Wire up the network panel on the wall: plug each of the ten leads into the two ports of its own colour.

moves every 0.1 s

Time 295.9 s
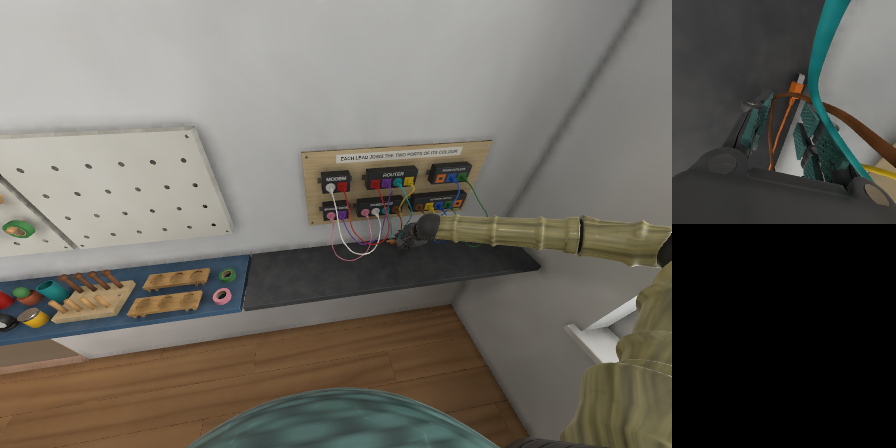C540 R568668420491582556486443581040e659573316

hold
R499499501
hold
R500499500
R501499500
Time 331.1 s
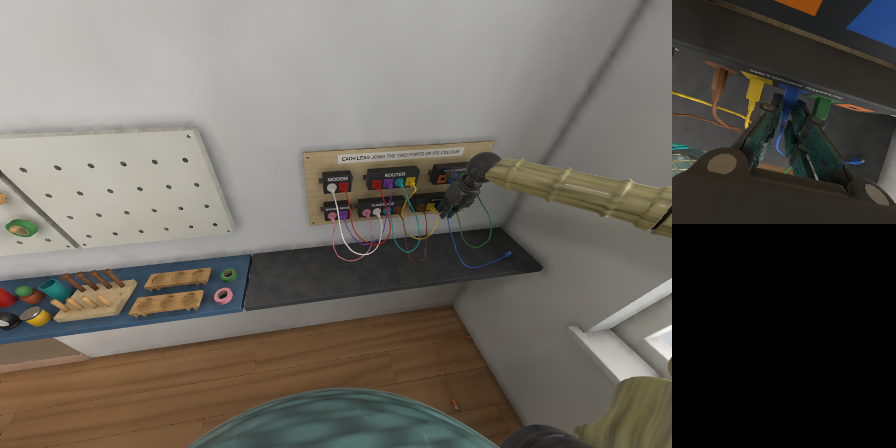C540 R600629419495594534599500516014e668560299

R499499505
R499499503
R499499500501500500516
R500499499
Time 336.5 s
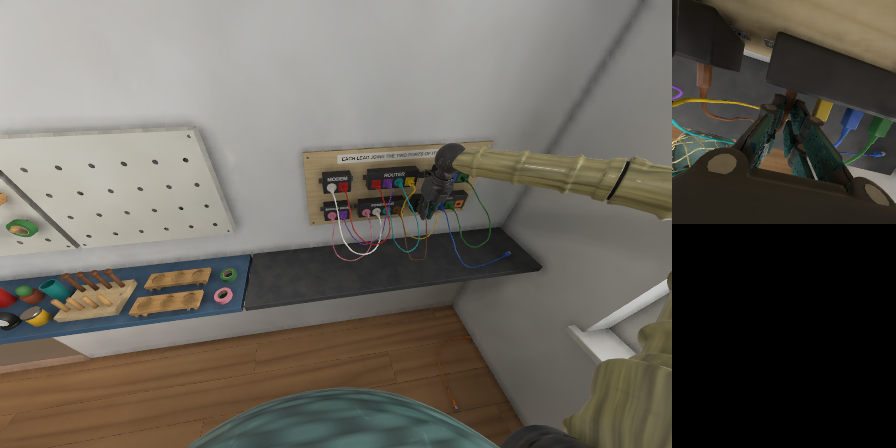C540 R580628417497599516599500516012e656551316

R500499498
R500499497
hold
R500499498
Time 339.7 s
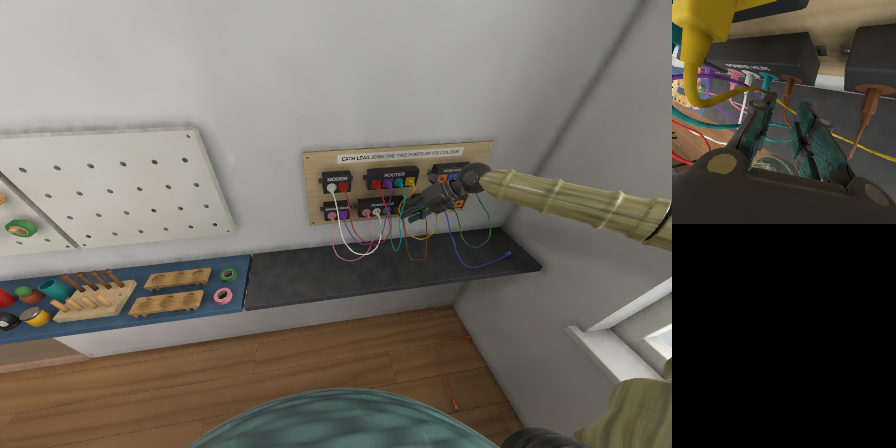C540 R562624409442577527581557513030e669565299

hold
hold
hold
hold
R493507505
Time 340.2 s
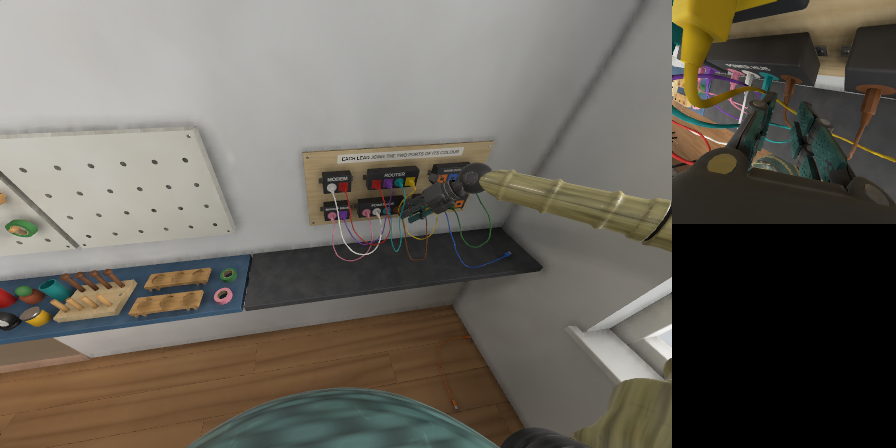C540 R562624409442576527581557513030e669565299

R487514510
R486515509
R489512505
R494509502
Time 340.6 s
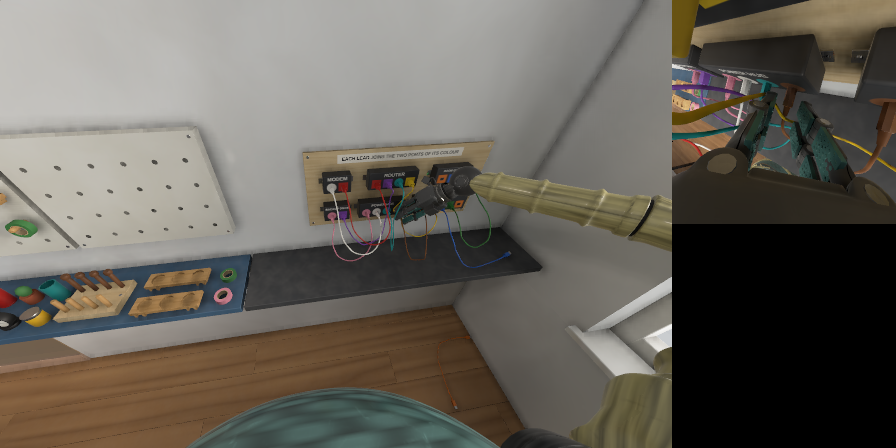C540 R558628412441576528581558513030e666564304

R495508502499500499490
R496507502498500499490
R496507501498500498490
R497507500499499498490
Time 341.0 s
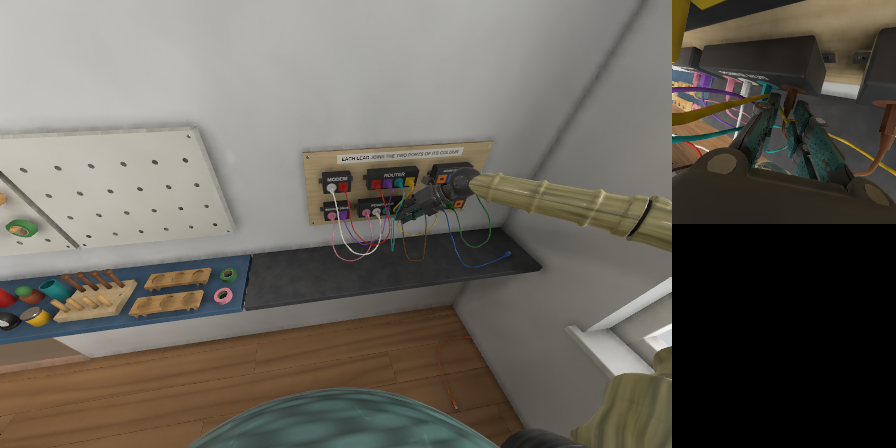C540 R558628413440575528580559513021e666564304

R497507501499499498490
R496507501498500498493
R496507501498500498493
R496506501499499498494
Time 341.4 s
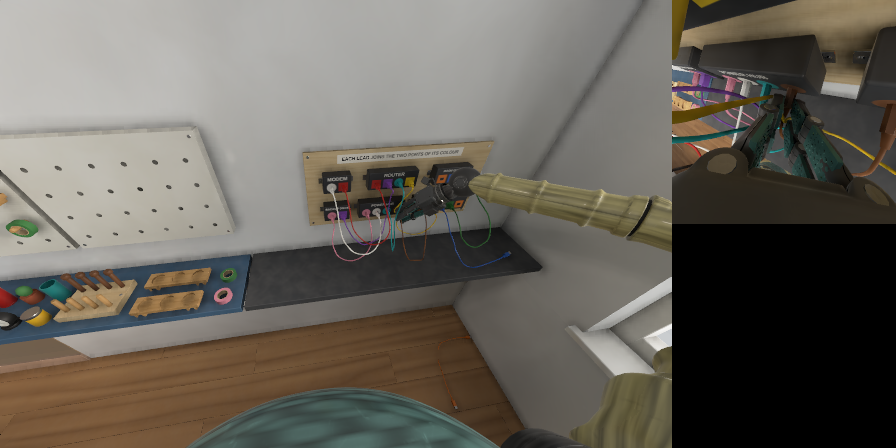C540 R558628413441575528580558513012e666564304

hold
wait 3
R496506503
R495505506
R495504509
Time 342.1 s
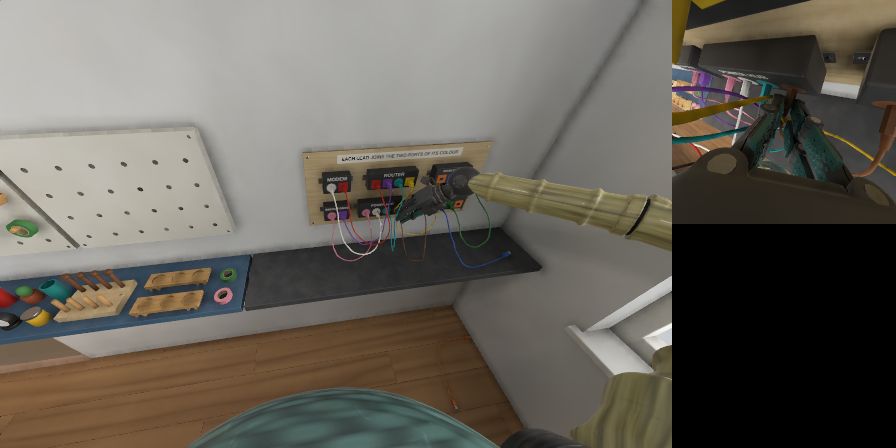C539 R558628413441576527580558513012e666564305

R495504511499500499500
R495506511
R495507511
hold
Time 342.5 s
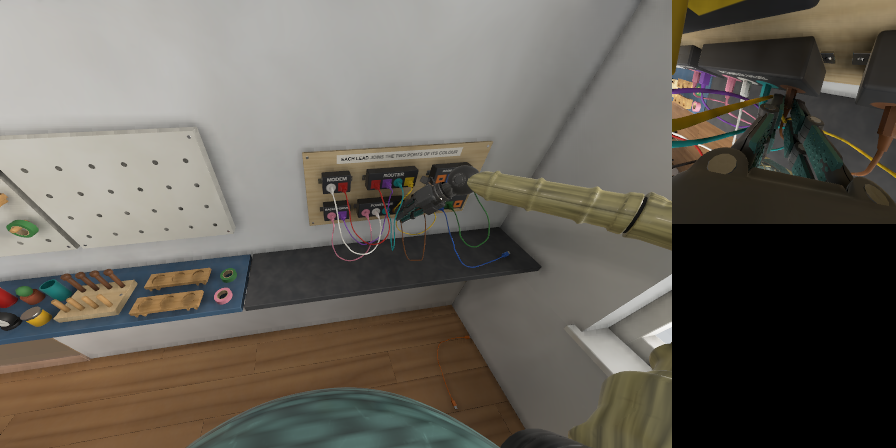C539 R558628414441576526580558513012e665564307

hold
R494506510
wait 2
R497503504
R499500499
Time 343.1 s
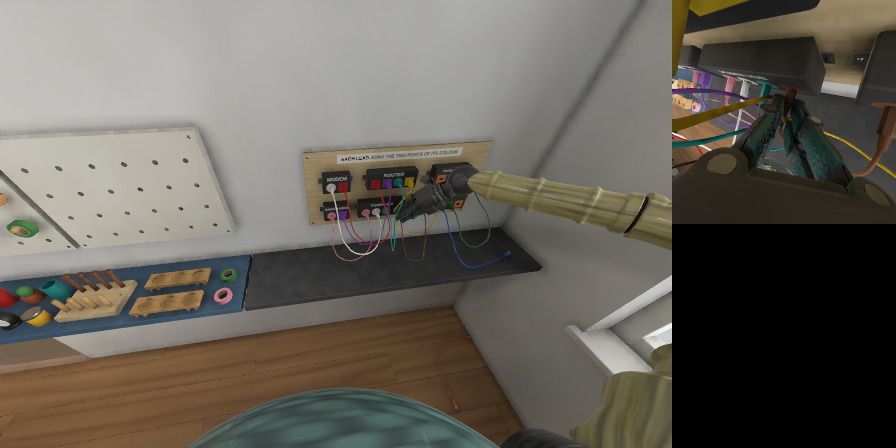C540 R558628413441576526580558513012e665564305

R499500498
hold
R499501499500500499500
hold
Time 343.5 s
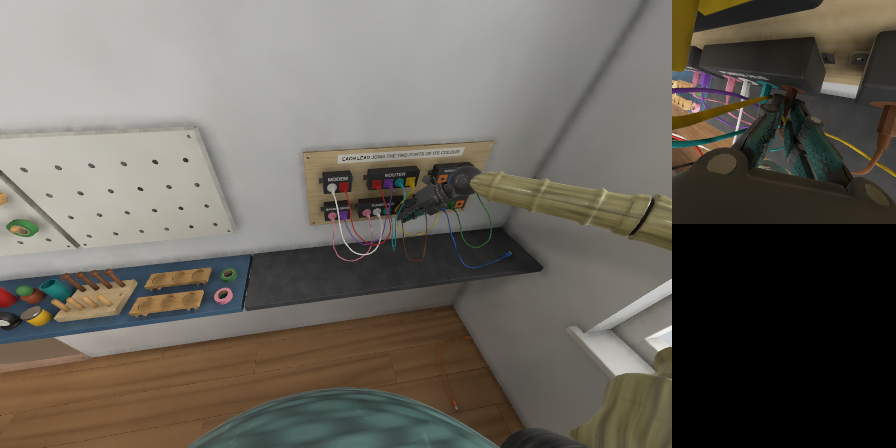C540 R559628412441576528581558513012e666564303

R500501498
R500501499
R499500503
R498500507
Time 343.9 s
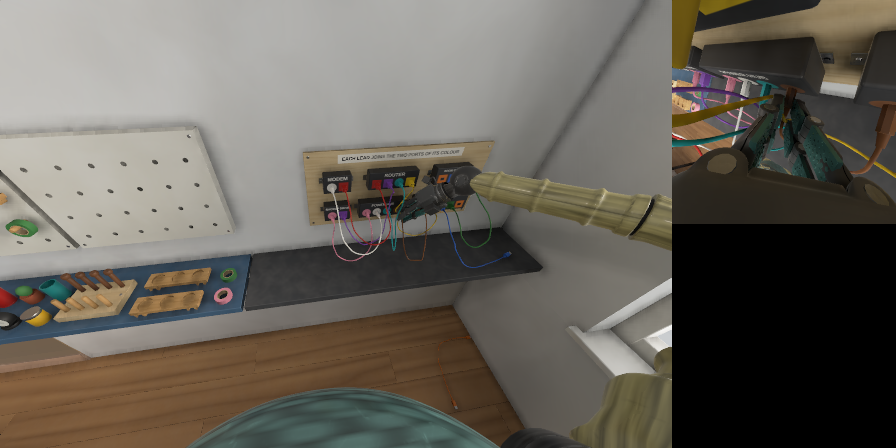C540 R559628412441576528581558513012e666564304

R498500504
R499500501501501499518
R499500499
R499501499
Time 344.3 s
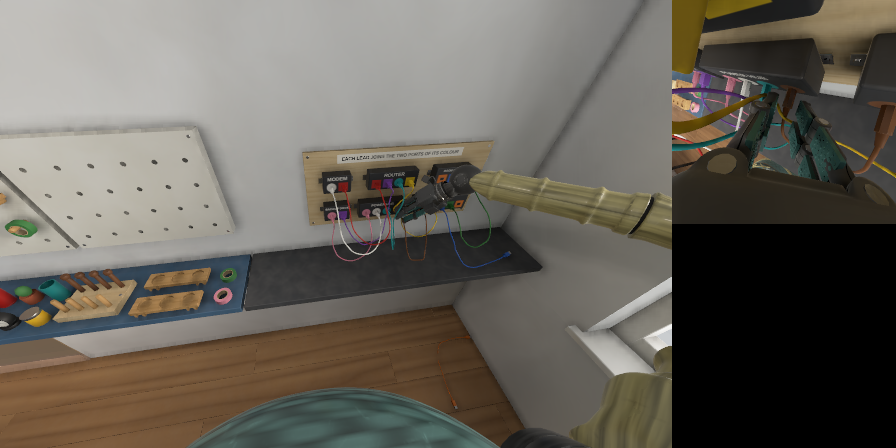C540 R558627412441576527581557513031e666563304

hold
hold
hold
hold
hold
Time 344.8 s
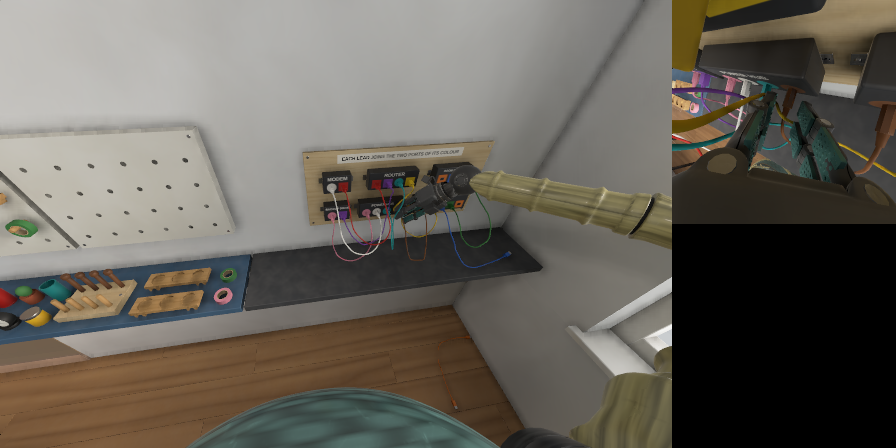C540 R559627412442576528581557513030e666563304

hold
R504494495e505504492
R510486488
R512480477
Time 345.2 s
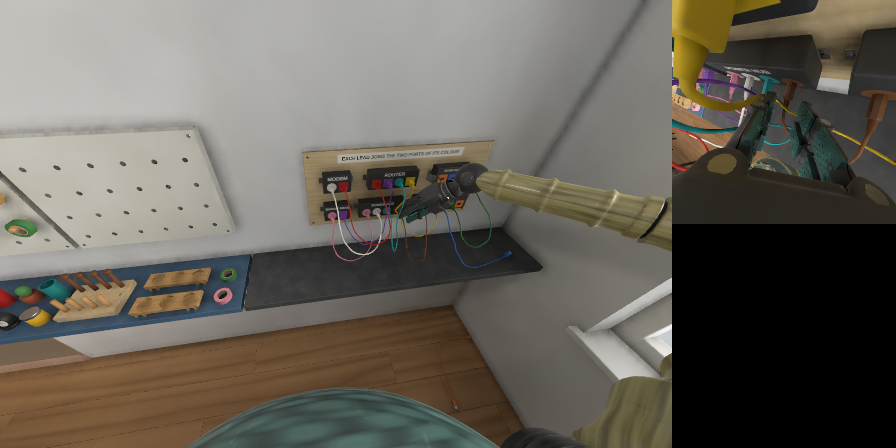C540 R561624409442576528581557513030e668565300

R511477468
R510476459
R509476453
R512478449497500497500
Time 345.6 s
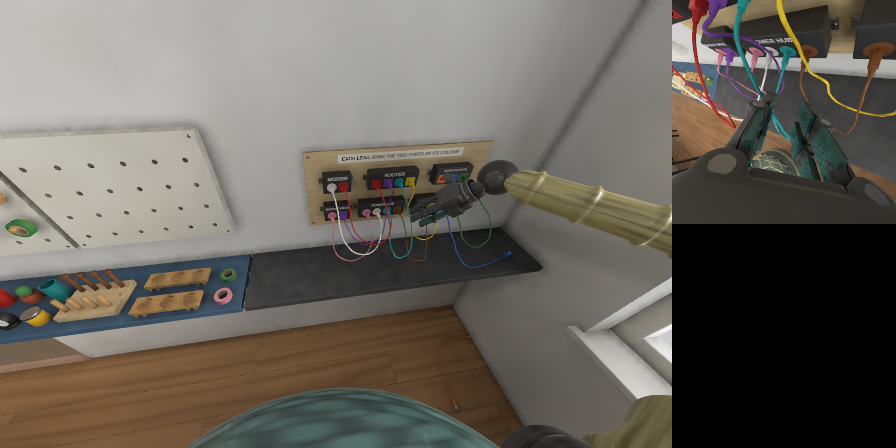C540 R566615394442576528581557513030e675569284

R516483449495502493500
R523492452493503489500
R530501456492504487500
R538512465492506488500
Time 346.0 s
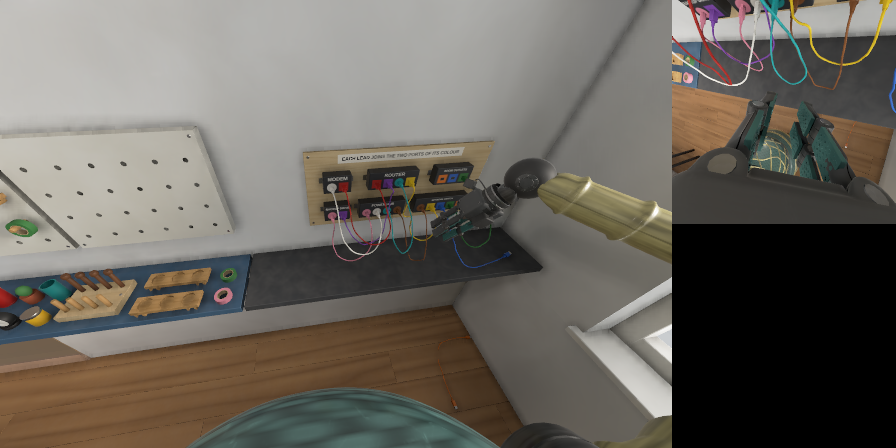C540 R578611371457587523590544503030e680576269

R543521475493508490500
R546527482493511492500
R546530487494512493500
R546531491494512494500e502515473
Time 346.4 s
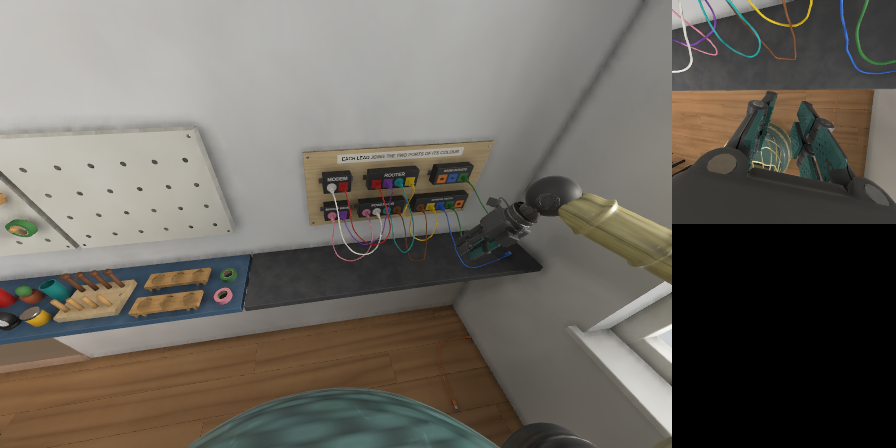C540 R598623364470593521593533485030e682587256

R547532495495511494500
R547531502496510494500
R547530508496510495500
R546529514496509495500
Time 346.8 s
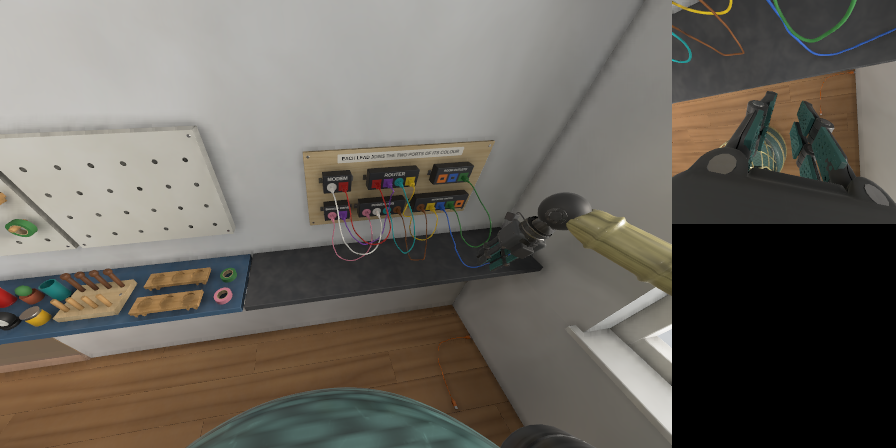C540 R618636366479596519591526469030e682590247

R545528518496509495500
R543525521496511496500
R541523522495514496504
R540523525494517496500
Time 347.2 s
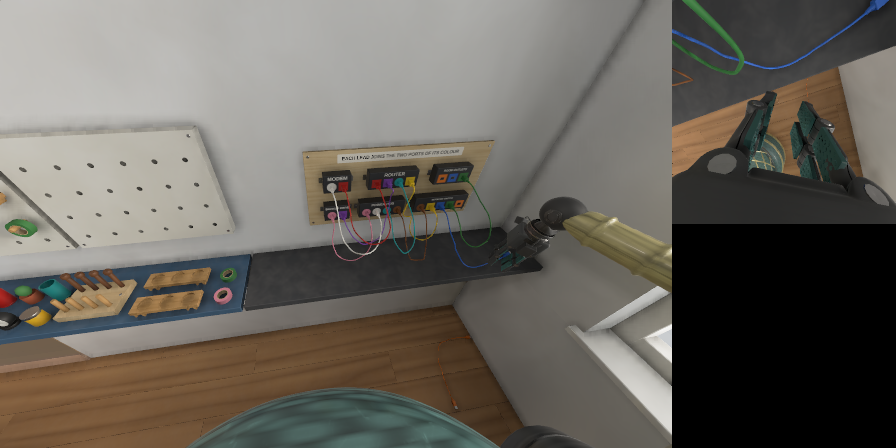C540 R636647375488598515586518451034e682588251

R540522527494518497504
R540521529495518497500
R540522531495518496500
R540521533494517496500
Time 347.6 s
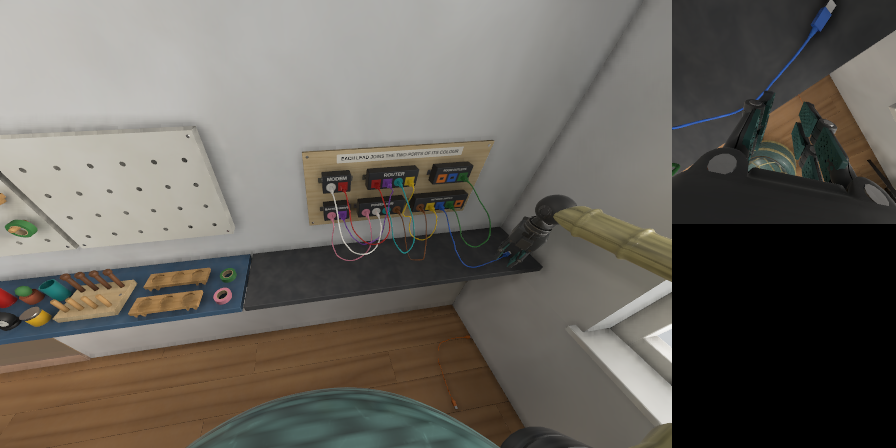C540 R653657388494600508570510429035e680582264

R539520534495516497504
R537518534496516497500
R535517533496515497500
R527513527496512497500
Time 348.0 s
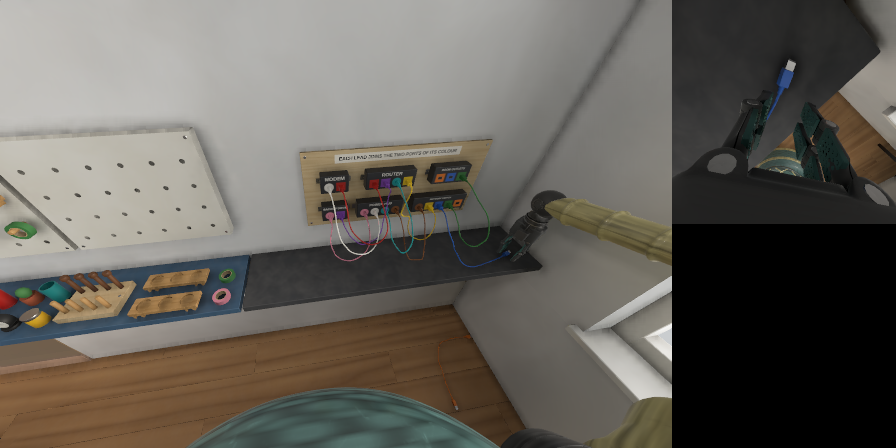C540 R667666401498600501553502415039e673575282

R517507519498508497500
R506502509
R500498502
R496497500
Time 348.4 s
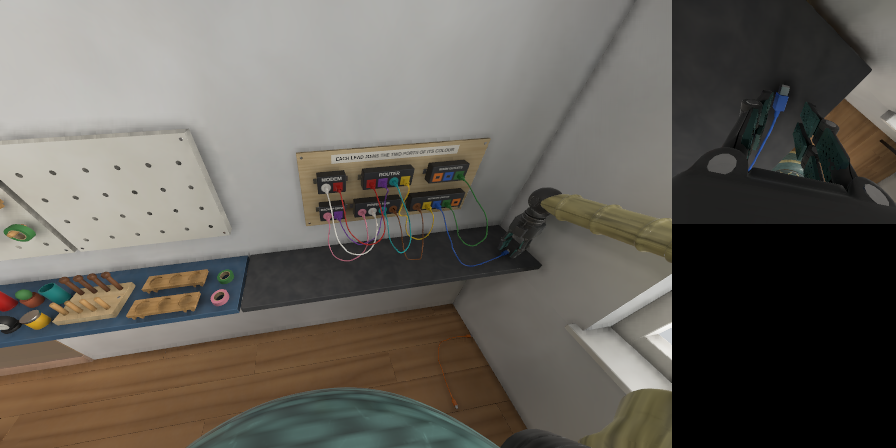C540 R668668405500600500549500413039e667573289

hold
hold
hold
hold
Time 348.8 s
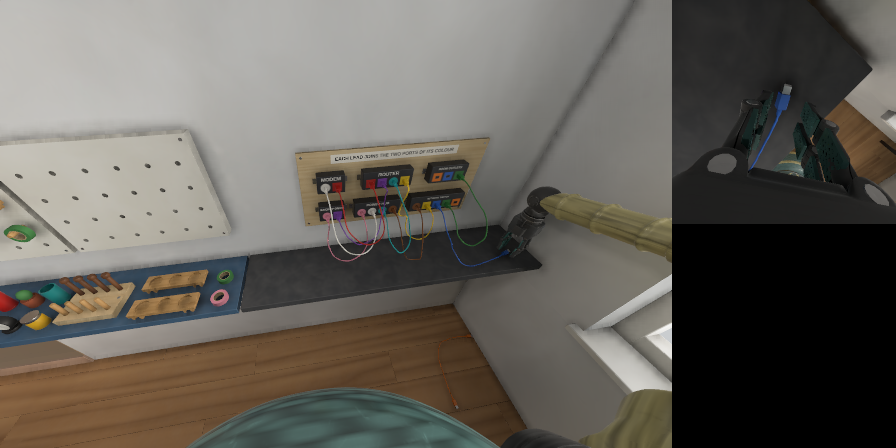C540 R667667405500600500549500413039e667573288

hold
hold
hold
hold
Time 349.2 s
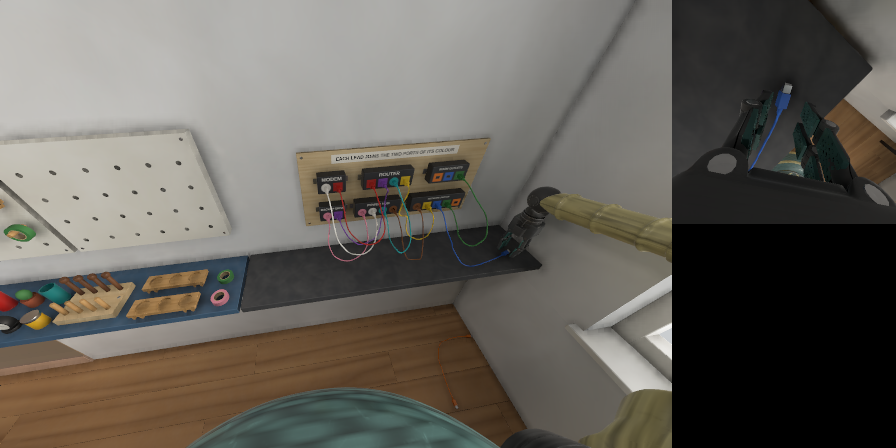C540 R667667405500600500549500413039e667573288

R499502498
hold
hold
hold
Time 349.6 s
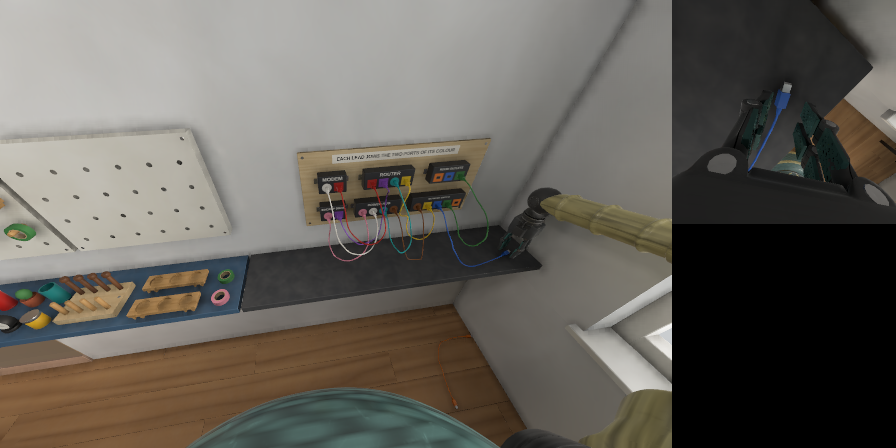C540 R668667405500600500549500413039e668573289

R494510499499500500488
R489518498
R490521498500500500500
R495519498
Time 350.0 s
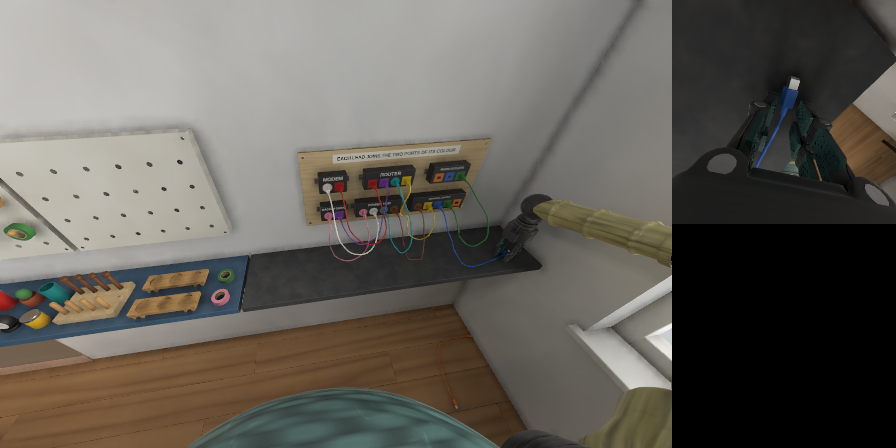C540 R666674404500600500549499413027e668573291

R498512498
hold
R500504499500500500473
R500504499
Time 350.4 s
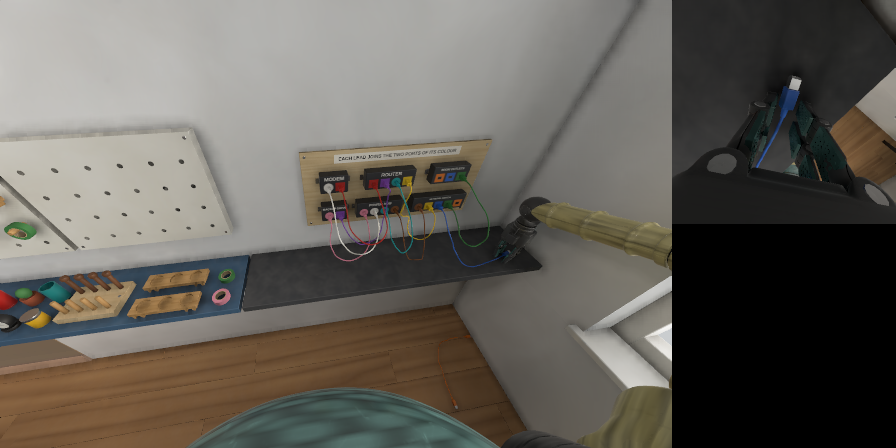C540 R667675404501600499549499413025e669573292

hold
hold
hold
hold
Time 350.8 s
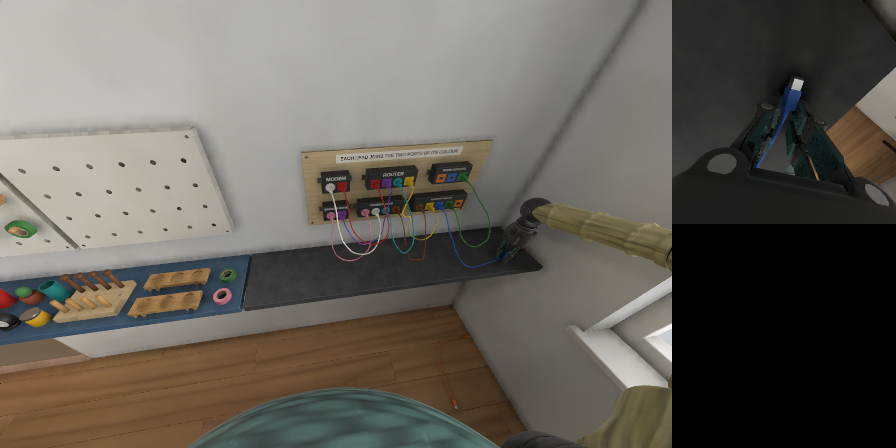C540 R669675405501600499549499413017e671573293

hold
hold
R500502500500500500510
R500501499500500500506
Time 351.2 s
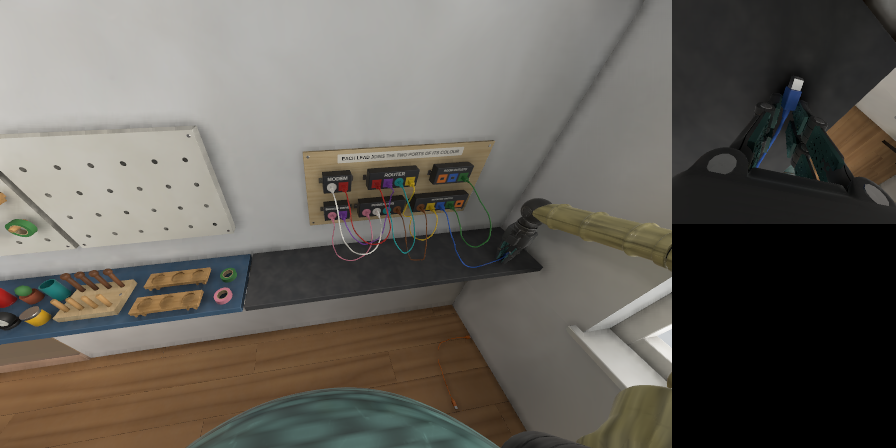C540 R670675405501600499549499413024e672573293

hold
R500501499501500500497
hold
hold
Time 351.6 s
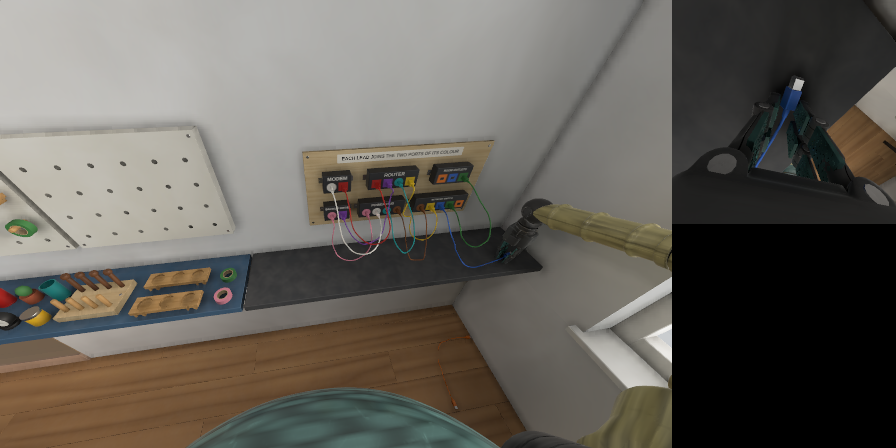C540 R670675404500600500549500413021e672574292

R500501500500500500500
hold
hold
hold
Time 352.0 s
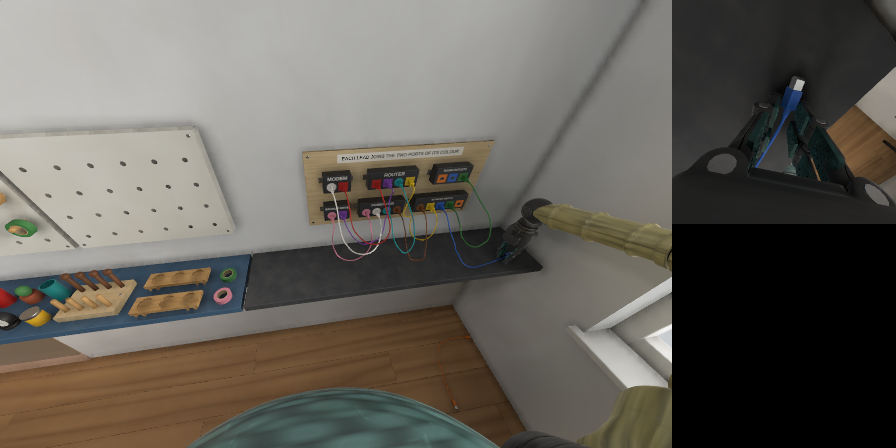C540 R670675404500600499549499413021e672574293

R500500501500500500506
R500499501
hold
hold
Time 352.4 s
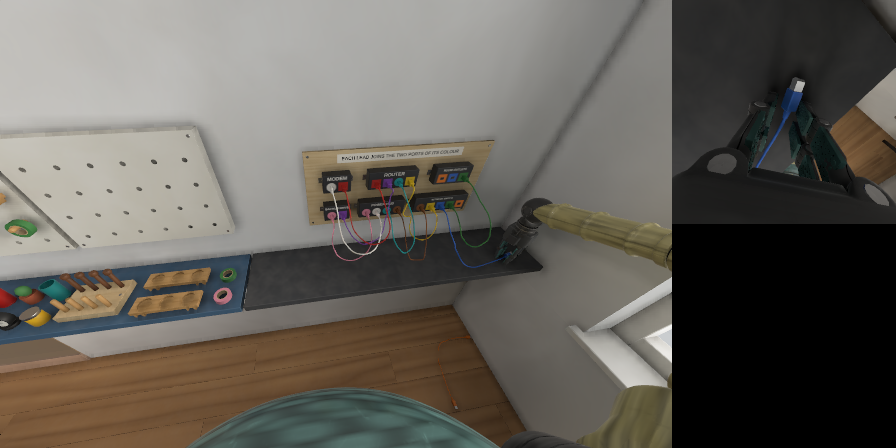C540 R670675404500600499549499413027e672573293

R499499500501500500473
R499499500
hold
hold
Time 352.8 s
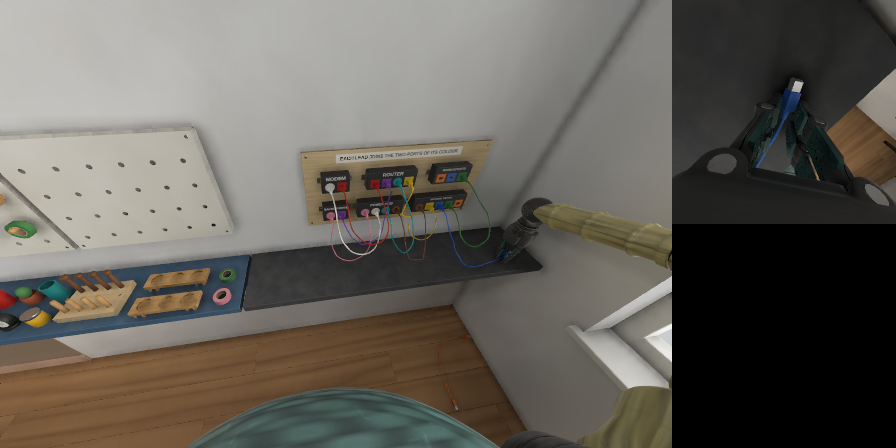C540 R669675404500600500549500413018e670574292

hold
hold
hold
hold
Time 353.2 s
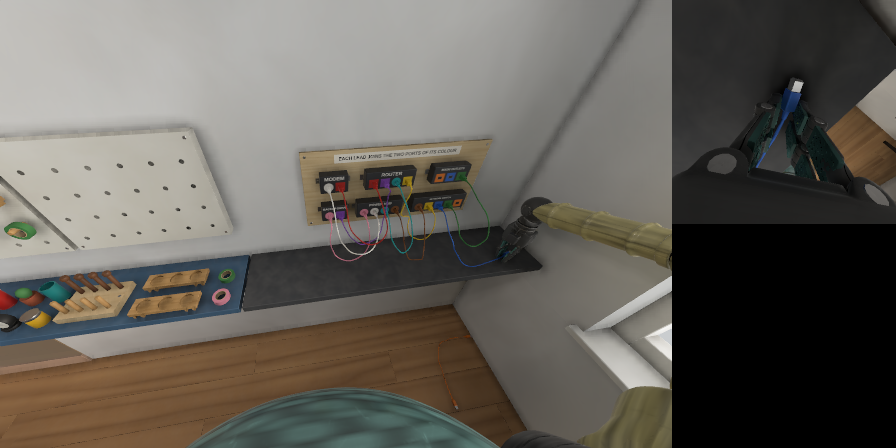C540 R667675404500600500549500413018e669573291

hold
hold
hold
R497497499
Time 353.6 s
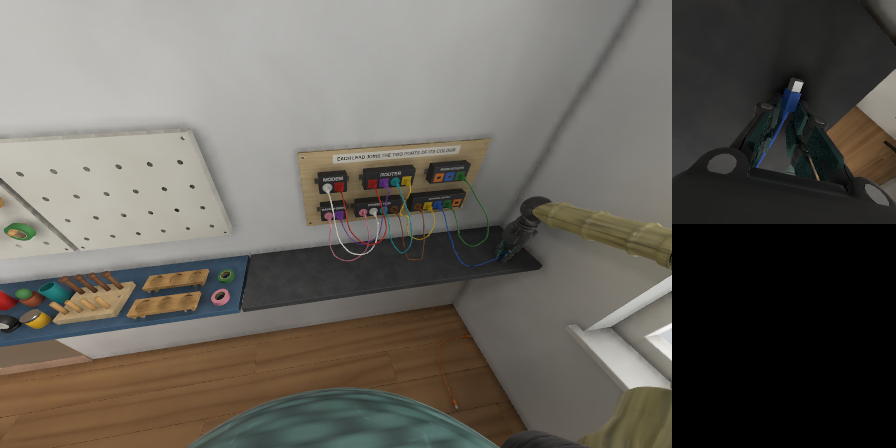C540 R666675404500600500549500413018e668573291

R496497500
hold
hold
hold
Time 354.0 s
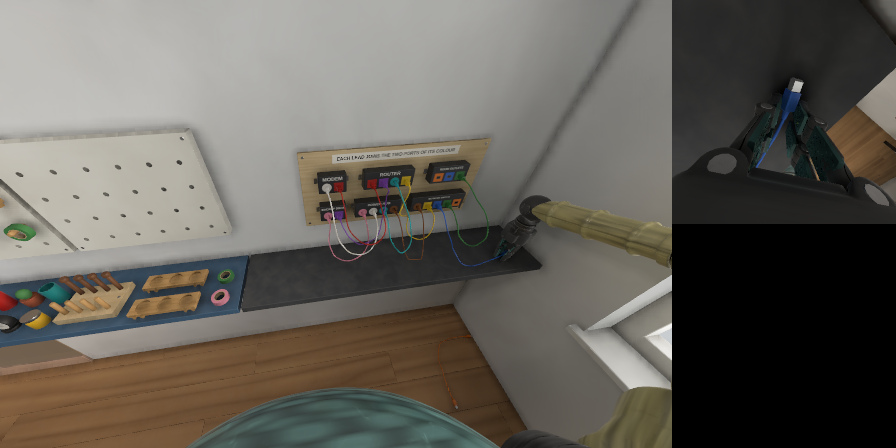C540 R665674404500600500549500413018e667573291

R499500498500500500516
hold
R499500499
hold
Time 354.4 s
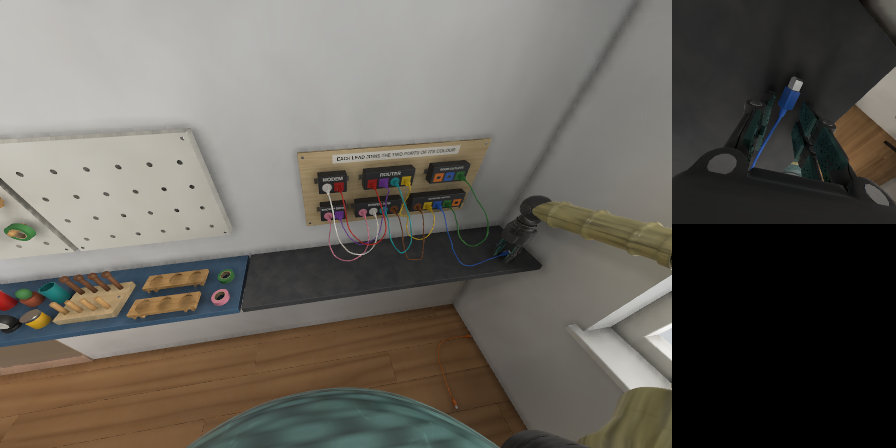C540 R665674404500600500549500413034e668573290

hold
hold
hold
hold
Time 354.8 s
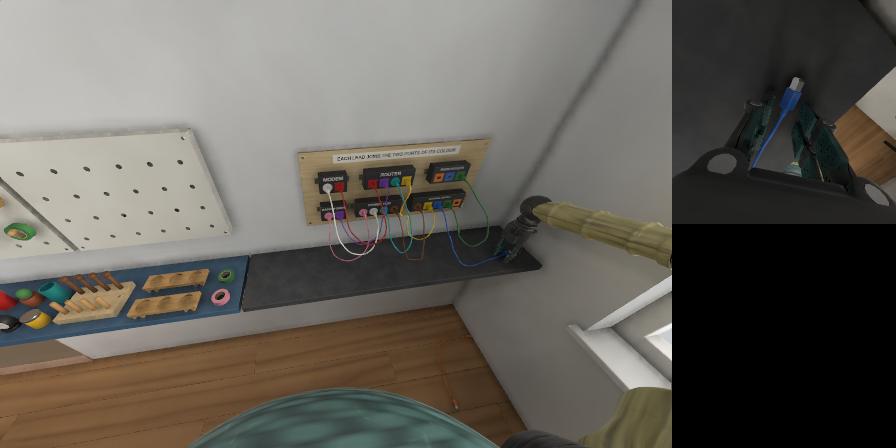C540 R665674404500600500549500413034e668573291

R500501499
R500502499
hold
hold
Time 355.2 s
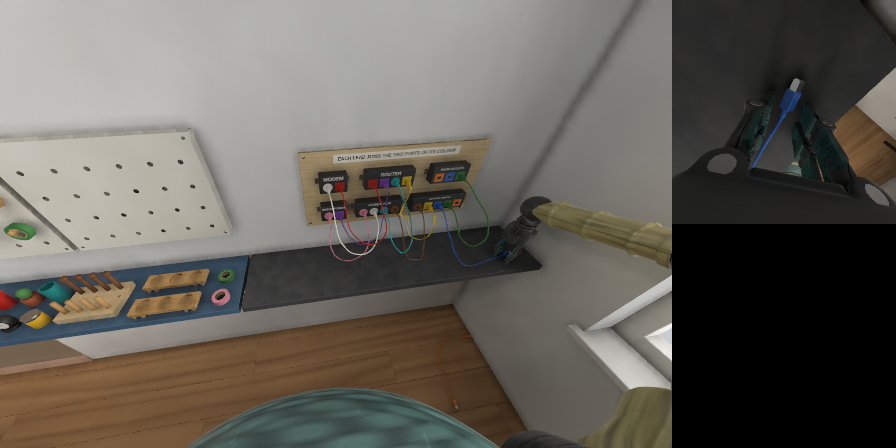C540 R666675404500600500549500413034e668573291

hold
hold
hold
hold
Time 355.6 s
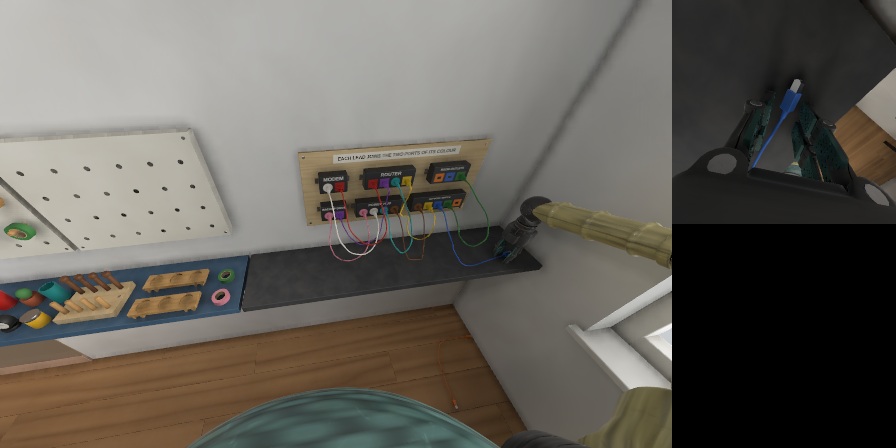C540 R666675404500600500549500413034e668573291

hold
hold
hold
hold
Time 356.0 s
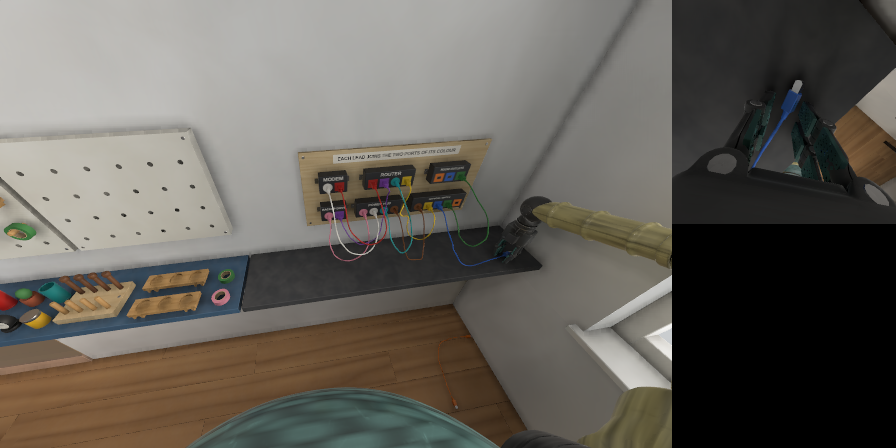C540 R666675404500600500549500413034e668573291

hold
hold
hold
hold
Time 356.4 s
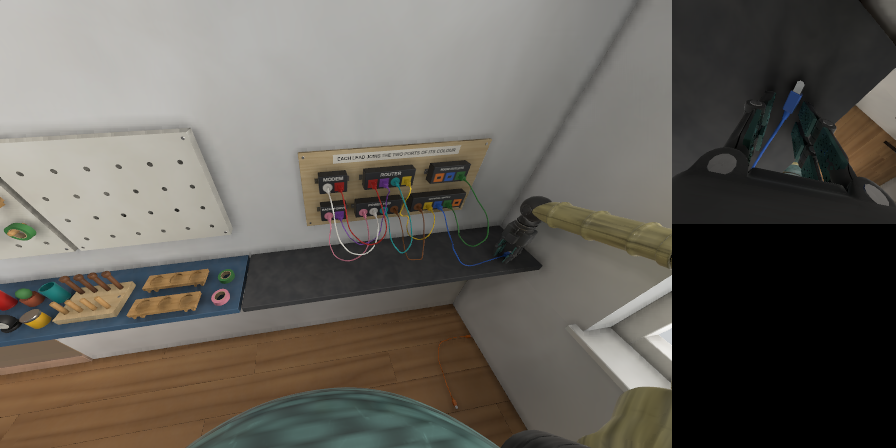C540 R666675404500600500549500413034e668573291

hold
hold
hold
hold
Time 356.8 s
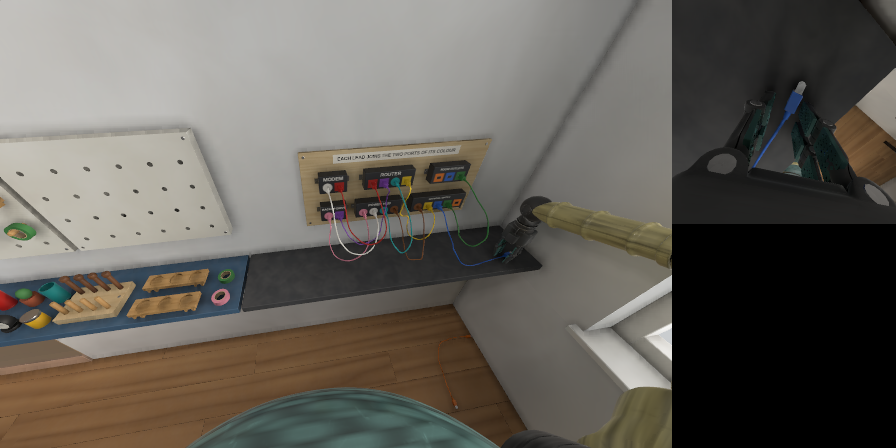C540 R666675404500600500549500413034e668573291

hold
hold
hold
hold
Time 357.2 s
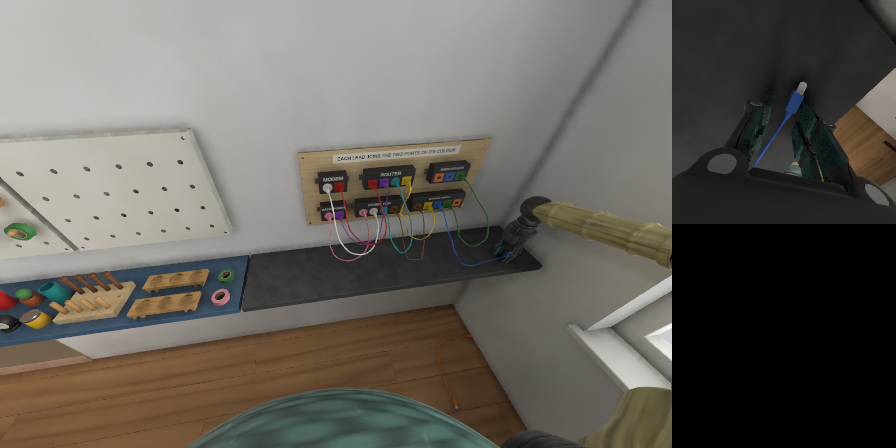C540 R666675404500600500549500413034e668573291

hold
hold
hold
hold
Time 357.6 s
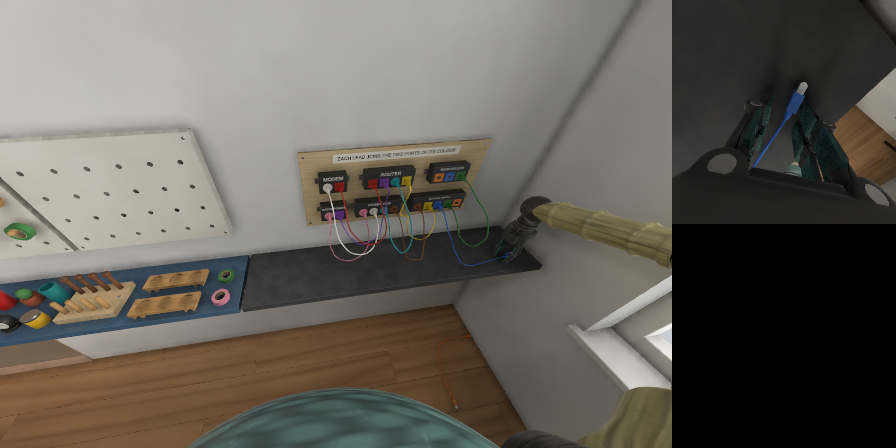C540 R666675404500600500549500413034e668573291

hold
R499499499501502498497
R499498499502504496500
R499498498503506493493
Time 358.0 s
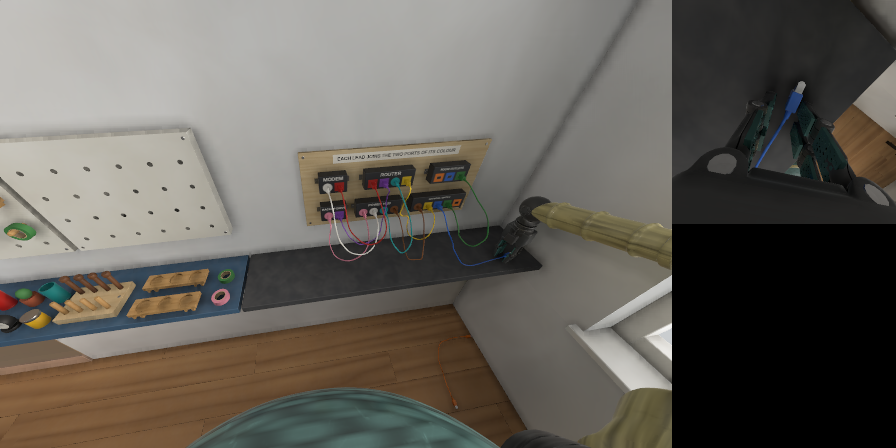C540 R666674404504600502545500411028e668573290

R498500497503507492491
R498501497503506493500
R498502498502504495500
R499502498
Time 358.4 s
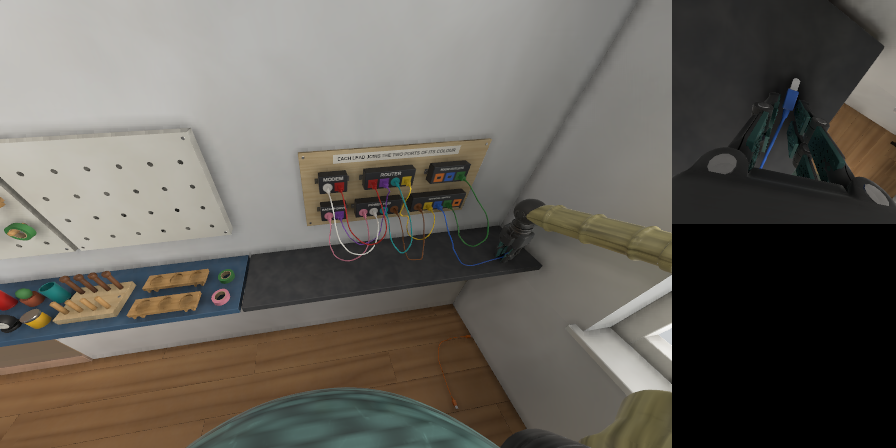C540 R666674403513599505538500408022e669573288

hold
R499503499500500500500
R500503499500500500478
R500503499
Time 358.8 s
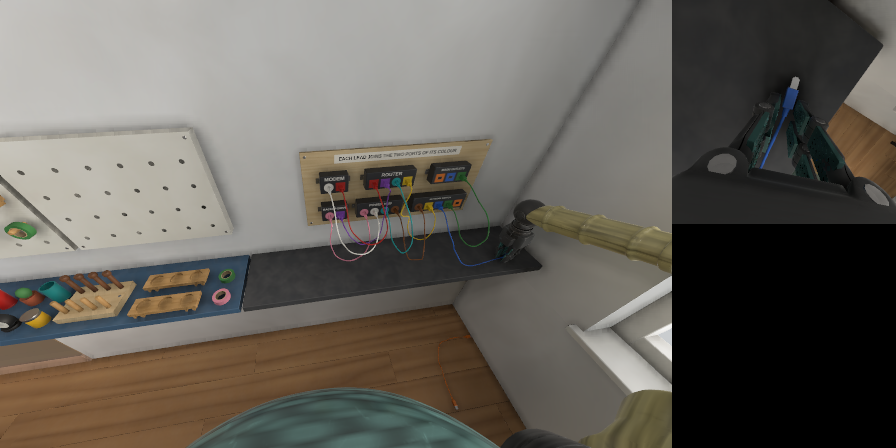C540 R667674403514599505538500408014e671573288

hold
hold
hold
hold
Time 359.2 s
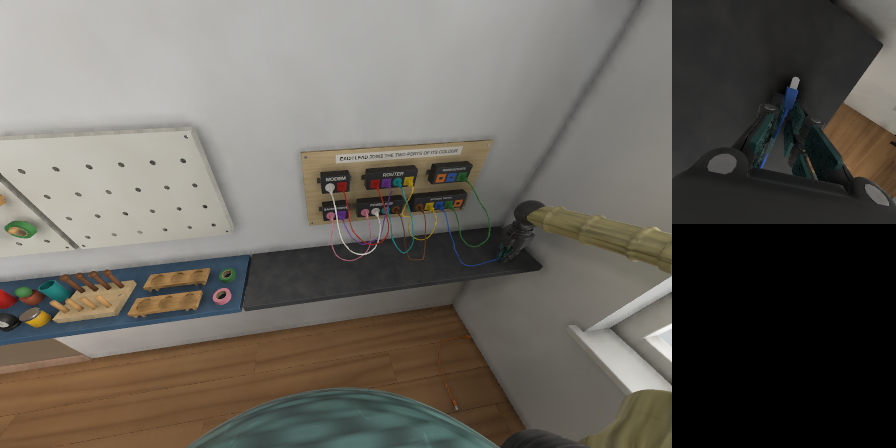C540 R668674403514599505538500408012e672573289

R499492499
R497481498
R493472495499498499500
R488467491497495497500e504501490
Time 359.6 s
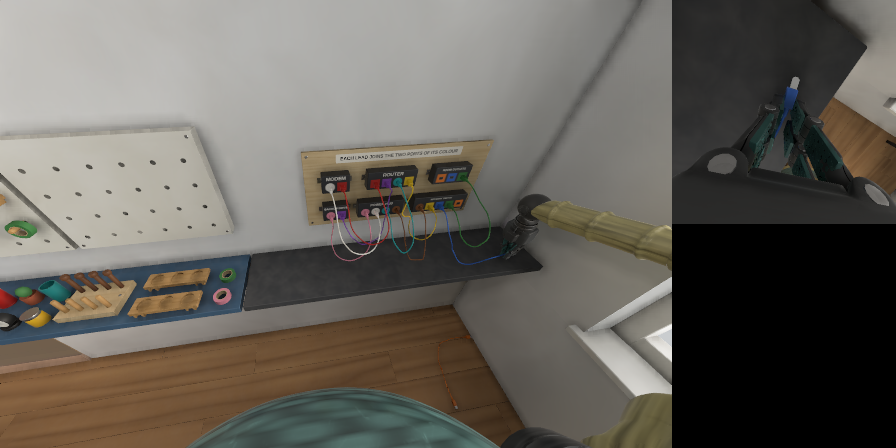C540 R666666402515599505541499409012e673573286

R480463486494491495500e503501491
R474459481492488494500
R470456478491486493500
R468455478491485492500
